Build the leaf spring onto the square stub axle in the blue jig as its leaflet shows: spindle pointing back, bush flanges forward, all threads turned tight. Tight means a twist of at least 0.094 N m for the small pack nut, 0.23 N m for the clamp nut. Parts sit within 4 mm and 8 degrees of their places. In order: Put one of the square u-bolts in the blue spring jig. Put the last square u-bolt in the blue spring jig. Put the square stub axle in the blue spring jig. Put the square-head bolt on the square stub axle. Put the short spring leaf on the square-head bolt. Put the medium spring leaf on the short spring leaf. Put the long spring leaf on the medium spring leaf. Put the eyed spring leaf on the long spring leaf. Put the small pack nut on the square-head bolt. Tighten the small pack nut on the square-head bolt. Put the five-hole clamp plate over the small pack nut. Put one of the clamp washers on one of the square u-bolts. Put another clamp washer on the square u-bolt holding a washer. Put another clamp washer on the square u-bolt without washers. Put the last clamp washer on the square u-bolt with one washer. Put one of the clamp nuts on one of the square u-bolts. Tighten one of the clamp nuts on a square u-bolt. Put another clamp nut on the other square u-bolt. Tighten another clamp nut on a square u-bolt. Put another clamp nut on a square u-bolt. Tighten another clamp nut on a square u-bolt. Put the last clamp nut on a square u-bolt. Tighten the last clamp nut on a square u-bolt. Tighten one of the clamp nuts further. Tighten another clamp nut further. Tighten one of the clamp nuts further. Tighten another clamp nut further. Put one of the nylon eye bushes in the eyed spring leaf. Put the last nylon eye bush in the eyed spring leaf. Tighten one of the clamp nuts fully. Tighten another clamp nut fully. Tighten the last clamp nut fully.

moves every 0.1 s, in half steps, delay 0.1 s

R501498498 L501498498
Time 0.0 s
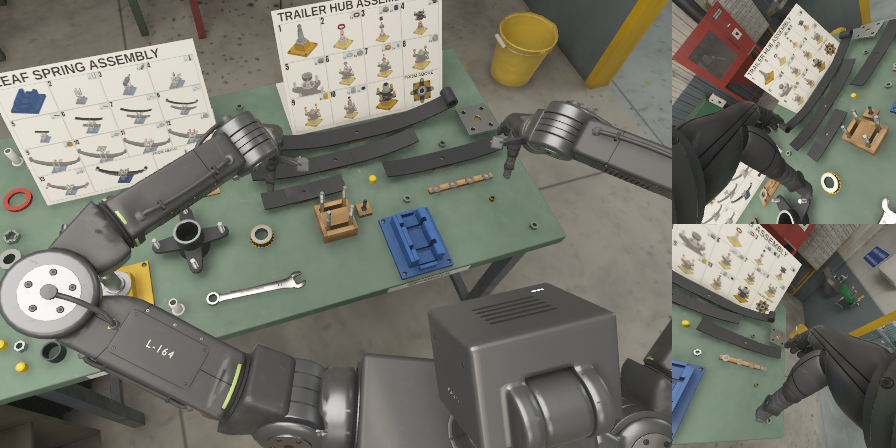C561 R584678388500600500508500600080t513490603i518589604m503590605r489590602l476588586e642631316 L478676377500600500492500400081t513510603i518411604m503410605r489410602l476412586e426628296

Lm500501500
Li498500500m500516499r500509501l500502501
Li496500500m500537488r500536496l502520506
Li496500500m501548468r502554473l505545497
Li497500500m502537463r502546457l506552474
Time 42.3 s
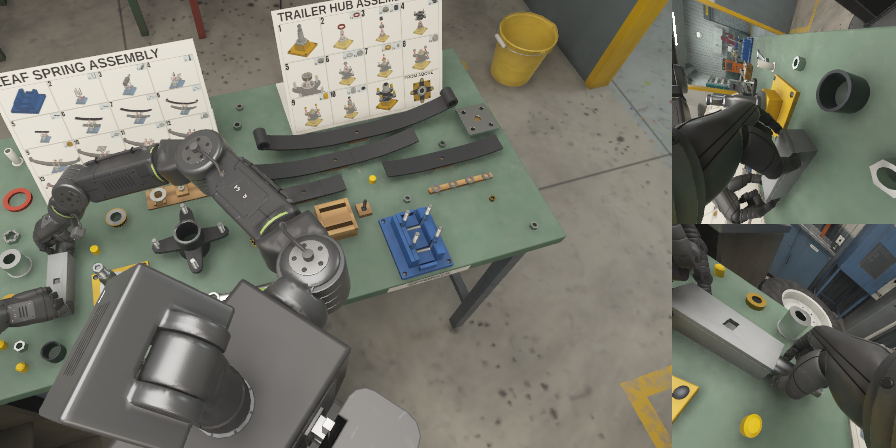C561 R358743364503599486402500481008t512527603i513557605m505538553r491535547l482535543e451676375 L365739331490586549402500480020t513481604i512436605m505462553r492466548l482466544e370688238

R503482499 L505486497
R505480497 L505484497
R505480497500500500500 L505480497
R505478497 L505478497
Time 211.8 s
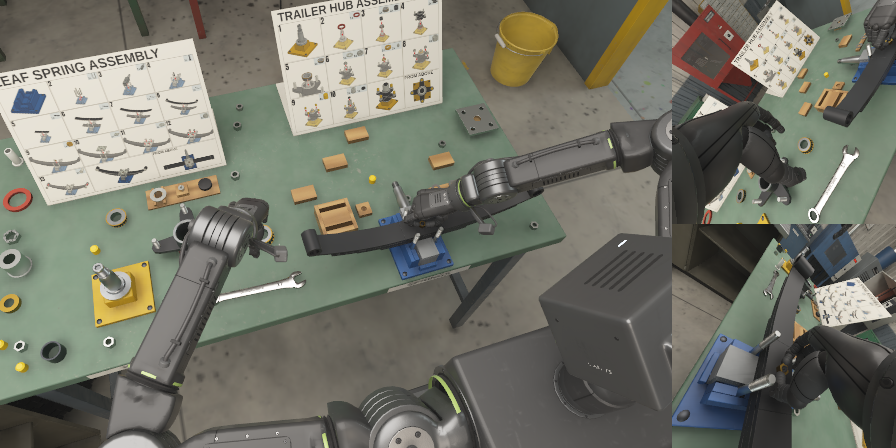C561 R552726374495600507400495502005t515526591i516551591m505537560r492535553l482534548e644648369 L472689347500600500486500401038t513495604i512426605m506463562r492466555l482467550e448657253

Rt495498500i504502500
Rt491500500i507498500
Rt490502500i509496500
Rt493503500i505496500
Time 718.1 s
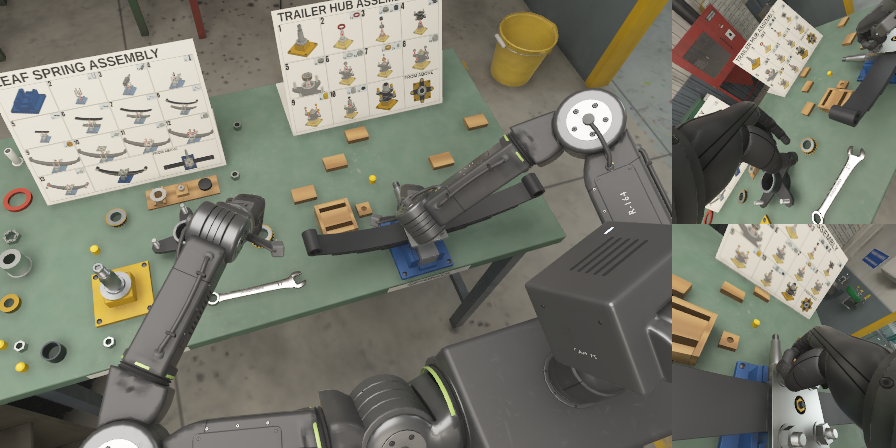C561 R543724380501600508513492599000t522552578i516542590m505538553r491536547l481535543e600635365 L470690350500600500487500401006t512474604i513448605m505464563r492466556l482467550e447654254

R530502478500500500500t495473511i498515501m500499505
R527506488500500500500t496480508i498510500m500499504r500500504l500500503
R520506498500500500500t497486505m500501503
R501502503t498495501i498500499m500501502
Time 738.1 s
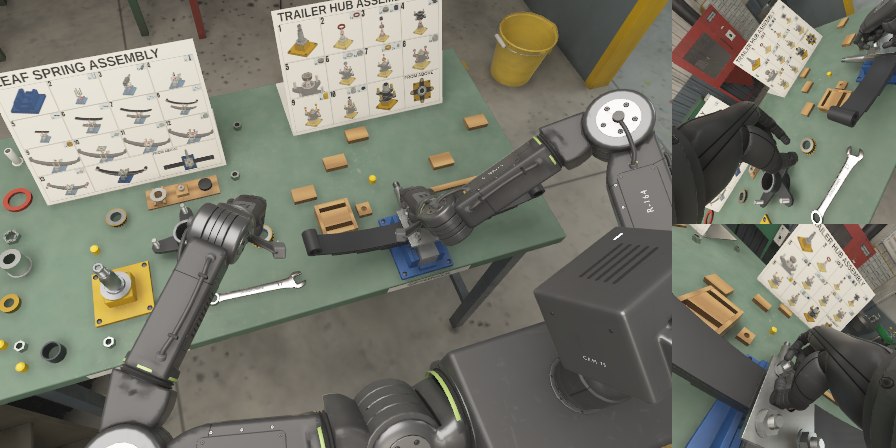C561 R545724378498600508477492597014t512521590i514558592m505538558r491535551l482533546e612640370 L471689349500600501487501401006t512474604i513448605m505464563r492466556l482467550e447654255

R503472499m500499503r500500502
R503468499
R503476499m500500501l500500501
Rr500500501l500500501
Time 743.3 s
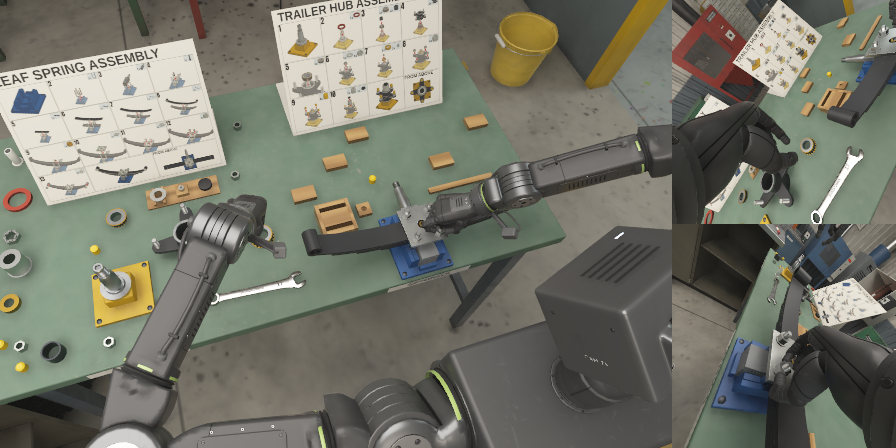C561 R561724369492600500400492504006t515526590i515553592m505537562r491534556l482533550e654647366 L471689349500600501487501401006t512474604i513448605m505464563r492466556l482467550e447654254

Rt501512494i503485491m500500498r500500498l500500498
Rt503521487i505478484m500500497l501500498
Rt503523485i505477482r500500497
Rt504524484i506476482m500500497l501501498
Rm500500497r500500498
Rr500500498l500500498
Ri506475481m500500497r500500498l500500498
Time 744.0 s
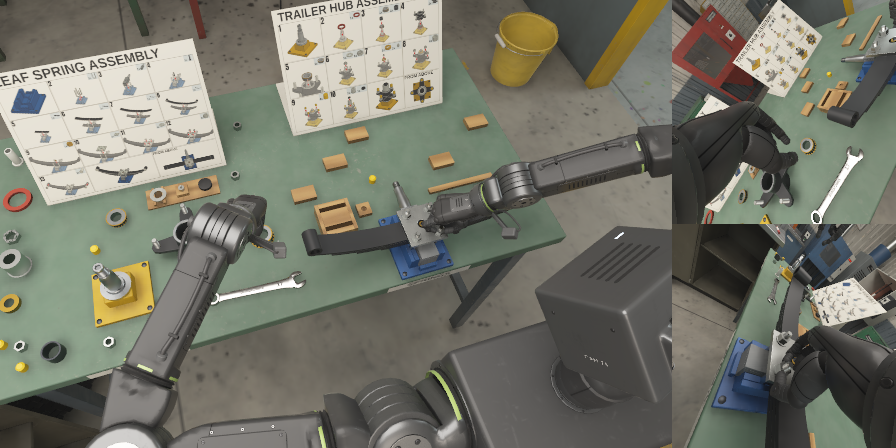C561 R561724369492600500400492504005t514527590i515552592m505537558r492534552l482534547e654647366 L471689349500600501487501401006t512474604i513448605m505464563r492466556l482467550e447654254

hold
Rm500500498r500500498l500500498
hold
Rt503523484m500501498r500501498l500501498
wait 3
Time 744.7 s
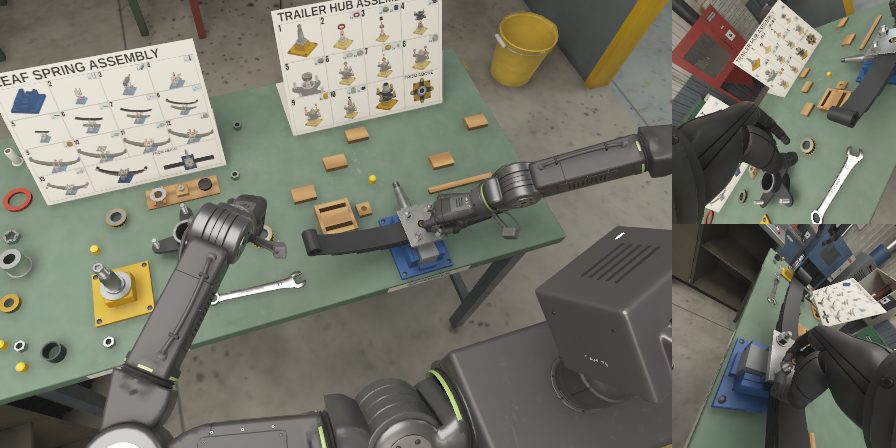C561 R561723369492600501400492504005t514527590i515552592m505538553r492534549l482535543e654647366 L471689349500600501487501401006t512474604i513448605m505464563r492466556l482467550e447654255

Rr500501499
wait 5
Rr500501499
hold
hold
hold
R501502498
hold
hold
R501502498500510500500
R501504498498522499500
R501504498500530500500
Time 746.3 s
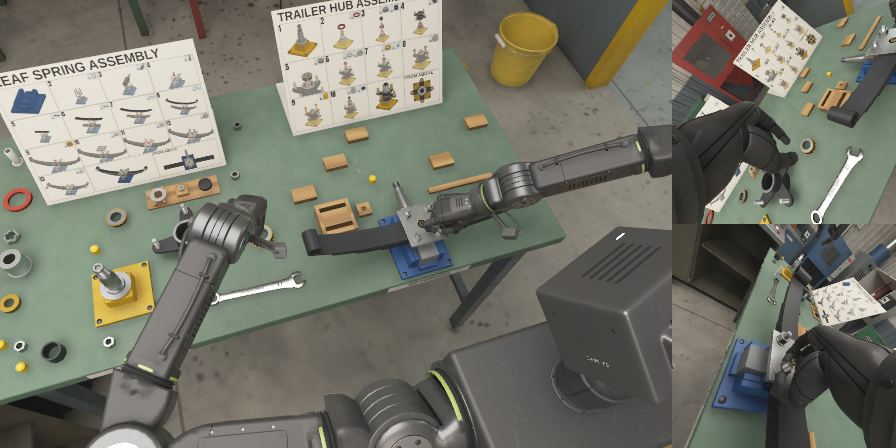C561 R561724369492600501400492505005t514527590i515552592m505538553r492536547l482535543e654647366 L471689349500600501487501401006t512474604i513448605m505464563r492466556l482467550e447654255

R501504498500532500500
R501504498500532500500
R500504500500534500500
R500504500500534500500
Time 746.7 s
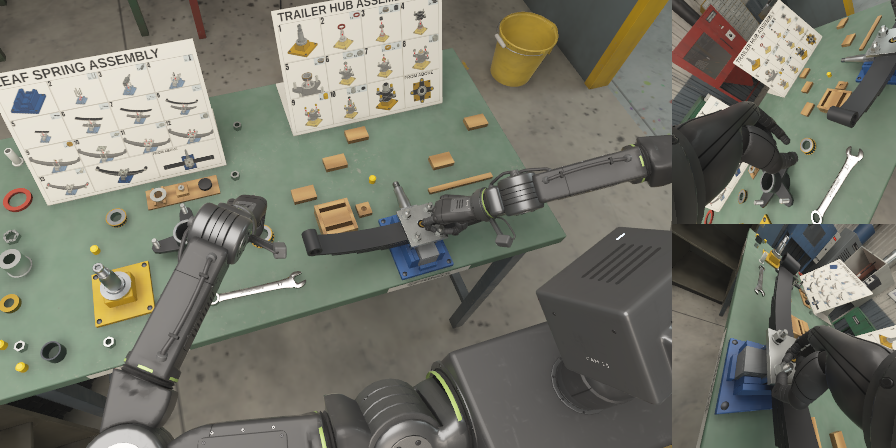C561 R561724369493600502403493523005t513527590i515552592m505538553r492536547l482535543e656653365 L471689349500600501487501401006t512474604i513448605m505464563r492466556l482467550e447654255

R500504500502534501500
R502502501501532503500
R502502501499532502500e492520504
R502504501500534500500t506524483
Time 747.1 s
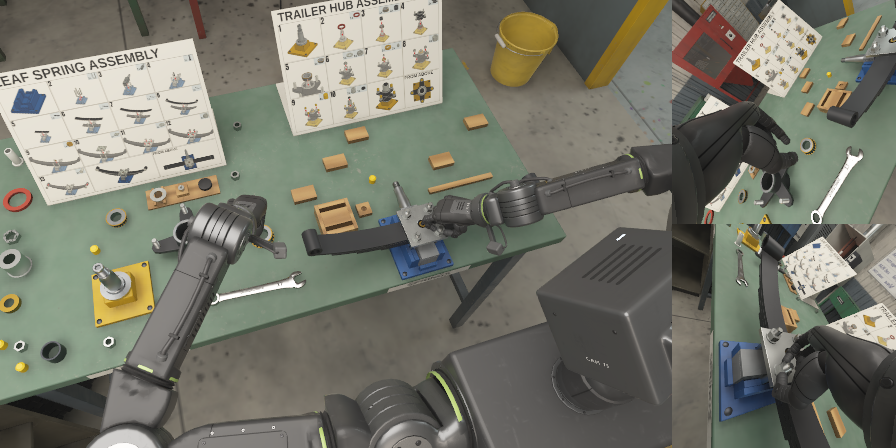C561 R561724369493600503410492542005t513527590i515552592m505538553r492536547l482535543e657659365 L471689349500600501487501401006t512474604i513448605m505464563r492466556l482467550e447654255

R502504501500534500500
R502504501500534500500
R500502500500532500500
R501502498500532500500
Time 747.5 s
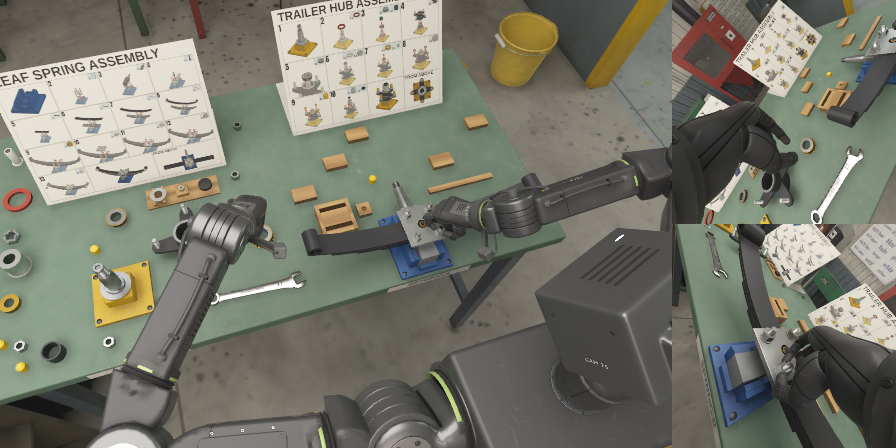C561 R561724369493600504420492559005t513527590i515552592m505538553r492536547l482535543e655662366 L471689349500600501487501401006t512474604i513448605m505464563r492466556l482467550e447654255

R503504499500534500500
R503504499500534500500
R503504499500534500500
R502502501500534500500e469506511
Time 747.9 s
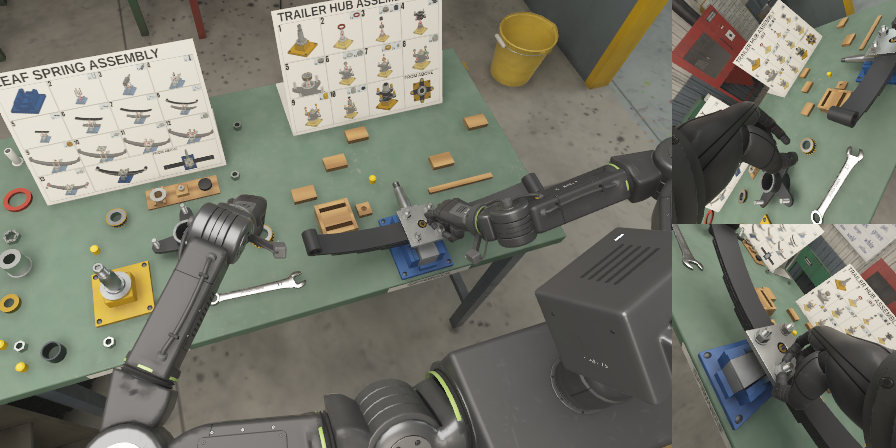C561 R561724369495600505433492574005t513527590i515552592m505538553r492536547l482535543e652664368 L471689349500600501487501401006t512474604i513448605m505464563r492466556l482467550e447654255

R502502501502532501500e460492513
R503504499502532501500e458482514
R503504499500532500500e454478513
R503504499500526500500e459478510
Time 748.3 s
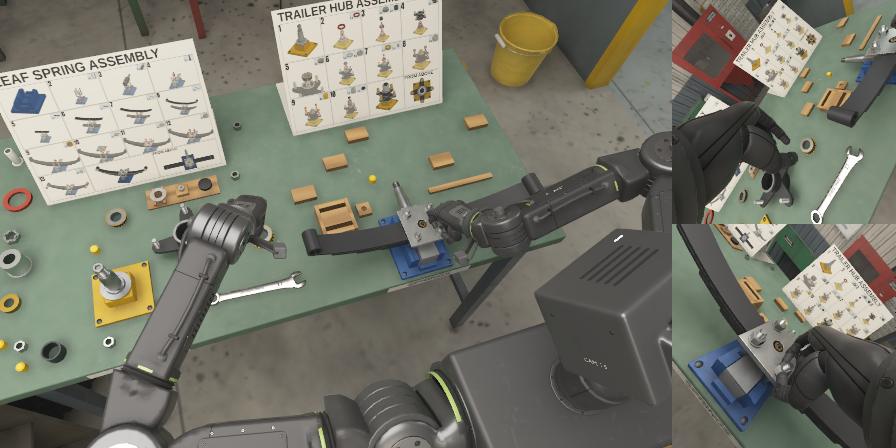C561 R561724369495600507448492585005t513527590i515552592m505538553r492536547l482535543e646664370 L471689349500600501487501401006t512474604i513448605m505464563r492466556l482467550e447654255

R502504501500520500500e468478509
R502502501500516500500e471476506
R503504499500514500500e471474506
R502504501501512498500e471468506
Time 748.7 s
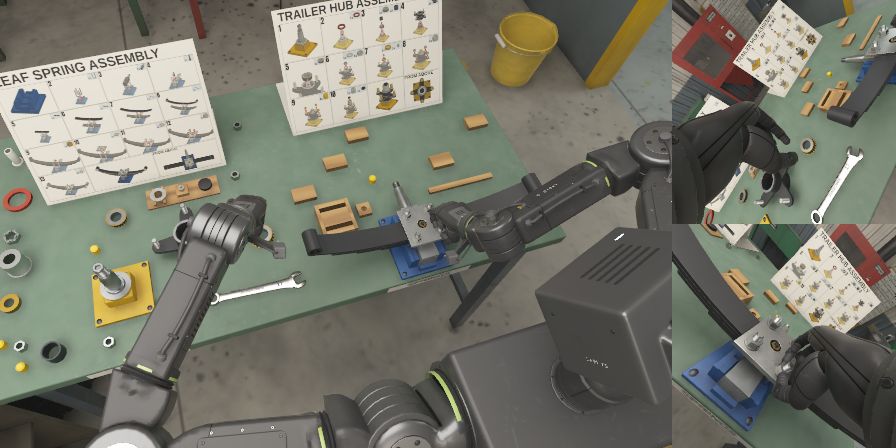C561 R561724369496600507459492591005t512527590i515552592m505538553r492536547l482535543e640659371 L471689349500600501487501401006t512474604i513448605m505464563r492466556l482467550e447654255

R504504501501512498500e472468504
R504504501500512500500e470470501
R504504501500514500500e470474501
R504502501500514500500e470472501
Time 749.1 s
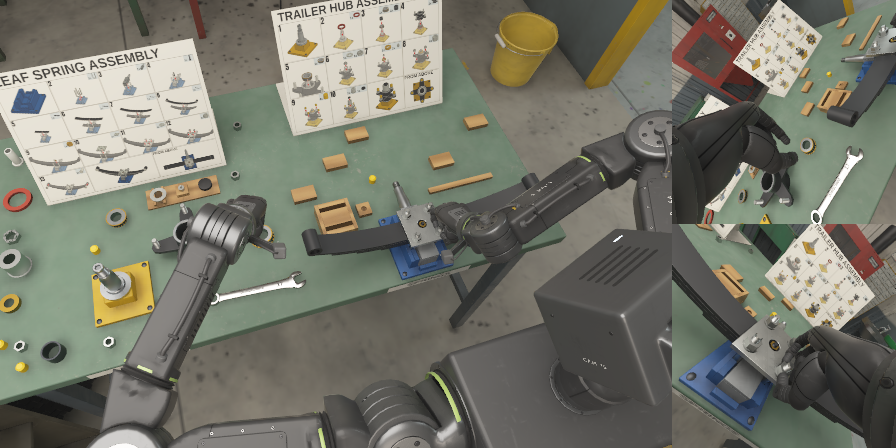C561 R561724369497600508465492593005t512527590i515552592m505538553r492536547l482535543e636653372 L471689349500600501487501401006t512474604i513448605m505464563r492466556l482467550e447654255

R504504501500512500500e470472501
R504504501500512500500t508524483i505475482e471474499
R504504501500512500500e471478497
R504504501500514500500e471480497
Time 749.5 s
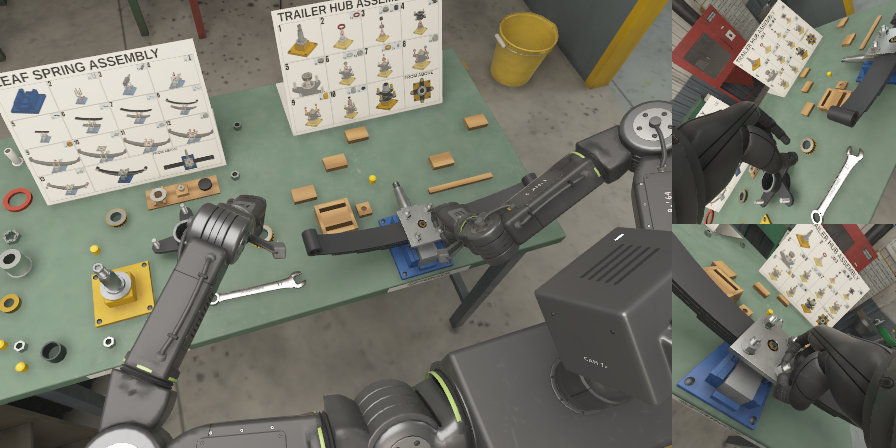C561 R561724369497600508471492596005t511527590i516552592m505538553r492536547l482535543e631648372 L471689349500600501487501401006t512474604i513448605m505464563r492466556l482467550e447653255

R504504501500514500500e471480497
R504504499500514500500
R504502499500512500500e475484499
R504504501500512500500e473482498
